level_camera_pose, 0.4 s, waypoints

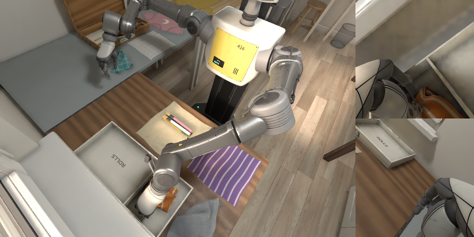R -308 650 727, 0 100 0, -42 0 -91, 31, tips 13 18 134, 16 84 135, 7 47 80, -11 43 71. L -61 741 113, 9 99 11, 62 -14 77, 1, tips 18 -46 132, 24 -63 135, 6 -63 134, -11 -60 132. Base. Camera 774, 5 83 56, 100 -6 0
R423663432500600500458500409031t500500500i500500500m500500500r500500500 L485685278509599511562486577001t500500500i500500500m500500500r500500500 B500500500

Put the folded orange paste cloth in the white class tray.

Rr500500499 L485686278509599511562486577000t501482491i498514495m500506497
